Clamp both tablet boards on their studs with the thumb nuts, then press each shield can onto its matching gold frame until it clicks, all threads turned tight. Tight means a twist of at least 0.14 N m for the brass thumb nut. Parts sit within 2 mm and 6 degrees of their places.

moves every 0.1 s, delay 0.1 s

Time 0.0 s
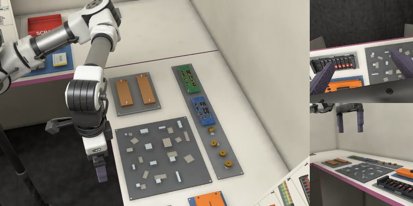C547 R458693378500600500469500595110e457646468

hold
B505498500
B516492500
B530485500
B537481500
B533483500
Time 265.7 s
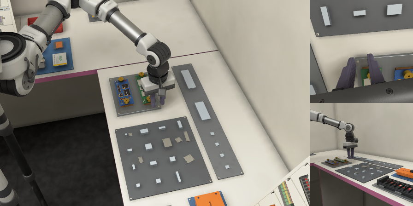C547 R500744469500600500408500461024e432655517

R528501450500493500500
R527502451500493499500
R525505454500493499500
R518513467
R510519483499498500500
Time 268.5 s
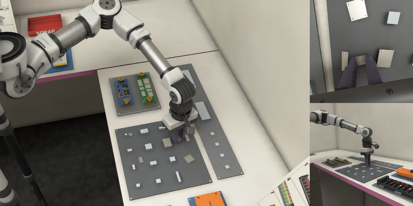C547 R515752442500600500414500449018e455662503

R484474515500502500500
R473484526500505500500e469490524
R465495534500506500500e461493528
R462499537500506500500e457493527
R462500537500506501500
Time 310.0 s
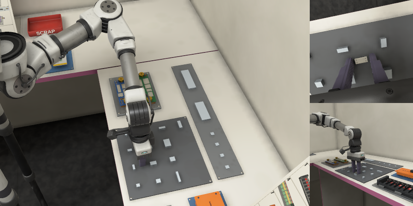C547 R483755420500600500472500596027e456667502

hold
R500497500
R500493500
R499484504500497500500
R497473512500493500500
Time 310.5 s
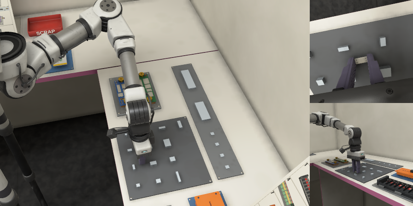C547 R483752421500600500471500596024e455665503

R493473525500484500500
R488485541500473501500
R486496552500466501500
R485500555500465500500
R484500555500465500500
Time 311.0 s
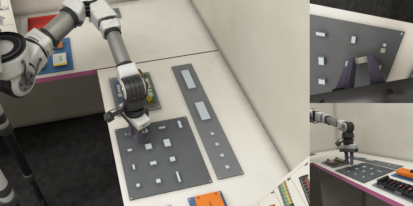C547 R477744442500600500431500572024e434658517

R484500555500464500500
R484500555500464500500e442498518
R485501555501464501500
R485501555501465501500
R485500555500465500500
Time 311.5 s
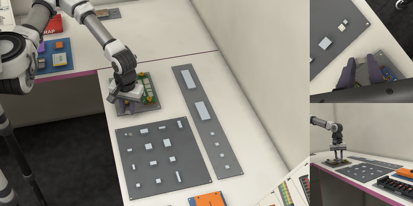C547 R469744471500600500401500516024e403656526

R486502549500468500500
R488507539500474500500
R493510525501484500500
R497511511501493500500
R500509503
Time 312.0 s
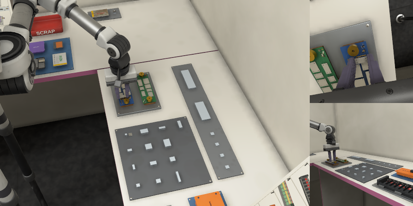C547 R464747488500600500403500477024e388656527

R500505500500500500500
R500501500
hold
hold
R500501500
R501502500
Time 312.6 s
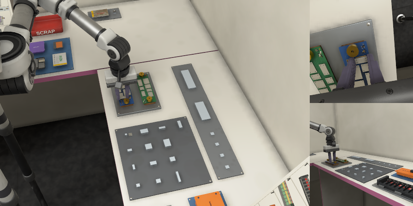C547 R464749488500600500403500477024e389657527

R501503500
hold
R500502500
hold
R500501500
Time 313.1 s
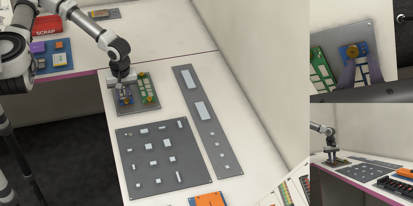C547 R464750488500600500403500477024e389658527

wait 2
R500500500500500500510
R500500500500500500504
R500499500
R500496500
R500495500
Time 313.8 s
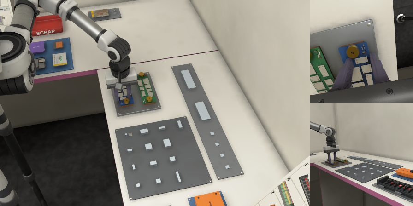C547 R464750488500600500403500477034e389658527

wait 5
R500500500500500500473
hold
hold
hold
hold
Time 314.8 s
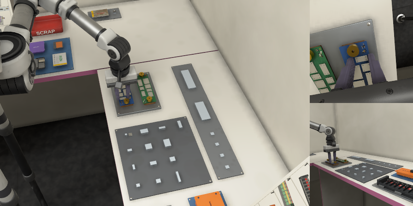C547 R464749488500600500403500477022e389657527

hold
hold
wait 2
R500502500
R500505500
R500507500
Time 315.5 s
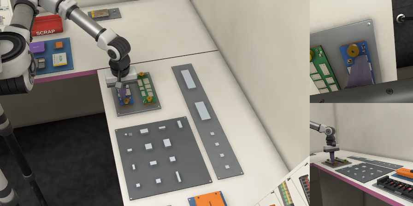C547 R464749488500600500403500477000e389657527

R500508501
R499511501
R499512501
R499513501
R499508501
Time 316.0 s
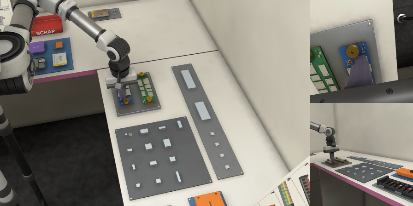C547 R464750488501600500403501477000e389658527

R499500501
R500491500
R500481500
R500480499
hold
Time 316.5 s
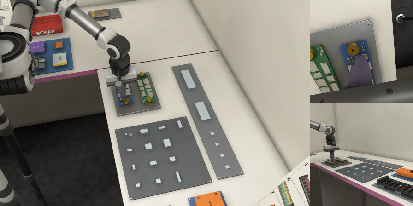C547 R464745489500600500403500477000e388654526

R501498500
hold
hold
R502500488500487500520
R505500476500474500500
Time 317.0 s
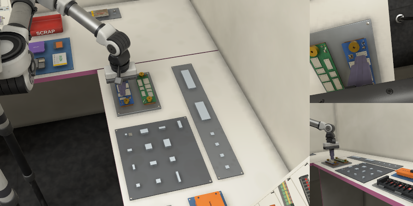C547 R464744488500600500403500477000e388654526

R508501467500465500500
R509501463500460500500
R509501461500457500500e536505498
R509500460500457500500
R509500460500457500500
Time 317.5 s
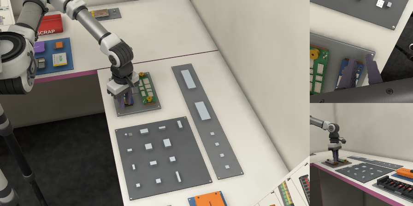C547 R468744470500600500440500420020e406655525

R509501461500457500500
R509503461500457500500
R509507463500459500500
R506514474500471500500
R503519486500484500500
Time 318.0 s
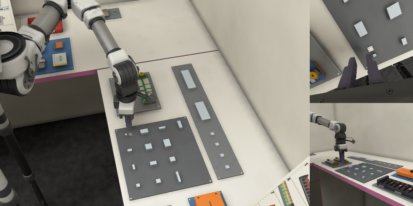C547 R473746450500600500510500400020e426658521

R501514495499493500500
hold
R500500500
hold
R500501500
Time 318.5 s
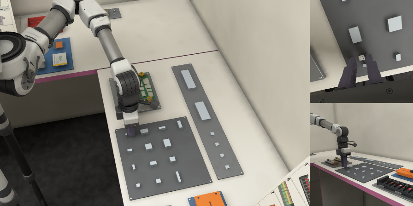C547 R473751448500600500519500402020e428661520

R500505500
R499509500
R499509500
R500507500
R500504500
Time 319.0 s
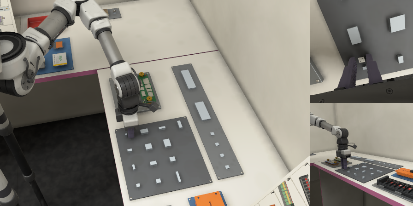C547 R473754448500600500519500402020e429663520

R500503500
hold
hold
R500500500500500500480
hold
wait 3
